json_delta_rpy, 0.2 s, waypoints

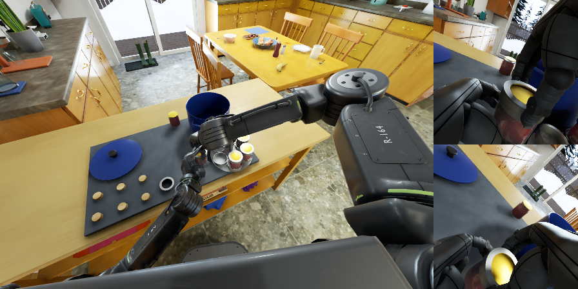R 456 16 131, 0 -1 -100, 88 47 -1, 48, tips 13 9 105, 20 70 105, 6 71 105, -8 36 47, -18 35 43. L 455 16 83, 65 -60 -47, -68 -73 0, 53, tips 14 -6 105, 20 -71 105, 5 -72 105, -8 -36 47, -18 -35 43. Base. Camera 128 -9 583, 61 -8 -79, -12 -99 0

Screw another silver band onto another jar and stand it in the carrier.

{"right": {"position": {"x": -1.1, "y": -1.7, "z": 0.3}, "rotation": {"roll": 0.0, "pitch": -0.1, "yaw": 63.9}, "grip": 0.41, "thumb": {"thumb_x": 2.7, "thumb_y": 37.2, "thumb_z": -11.0}, "index": {"index_x": -2.0, "index_y": -20.0, "index_z": -3.1}, "middle": {"middle_x": -0.4, "middle_y": -21.3, "middle_z": -5.9}, "ring": {"ring_x": -0.2, "ring_y": -0.5, "ring_z": 0.4}, "little": {"little_x": 0.3, "little_y": 0.0, "little_z": 0.1}}, "left": {"position": {"x": 1.0, "y": 1.8, "z": 0.2}, "rotation": {"roll": -0.6, "pitch": -0.5, "yaw": -37.3}, "grip": 0.77, "thumb": {"thumb_x": -0.6, "thumb_y": 4.4, "thumb_z": 0.0}, "index": {"index_x": -0.1, "index_y": -4.8, "index_z": 0.0}, "middle": {"middle_x": 0.0, "middle_y": -5.0, "middle_z": 0.0}, "ring": {"ring_x": 0.1, "ring_y": 2.2, "ring_z": 7.6}, "little": {"little_x": 0.8, "little_y": 2.0, "little_z": 6.2}}, "base": {"forward": 0.1, "left": 0.2, "turn_left": 0.0}}
